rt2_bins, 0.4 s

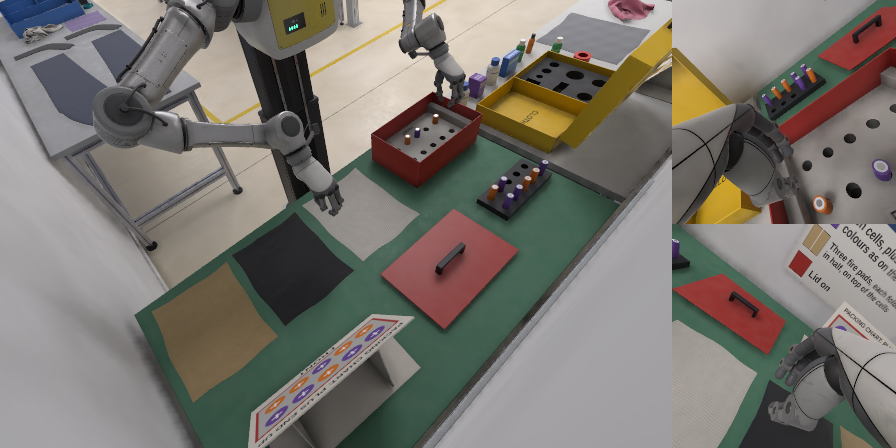R 491 -271 1004, 0 0 -100, 100 1 0, 30, tips 15 27 134, 26 73 135, 6 74 135, -11 43 71. L 403 340 977, 2 -1 -100, -100 -1 -2, 27, tips 15 -29 134, 26 -72 136, 7 -72 135, -11 -43 71. Base. Camera 1033 -598 1727, -52 33 -79, 65 76 -11

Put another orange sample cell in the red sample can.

0 128 128 128 128 128 128 181 128 128 128 128 128 128 128 128 128 128 128 128 196 126 134 128 129 128 188 128 128 128 128 128 128 128 128 128 128 128 128 128 128 128
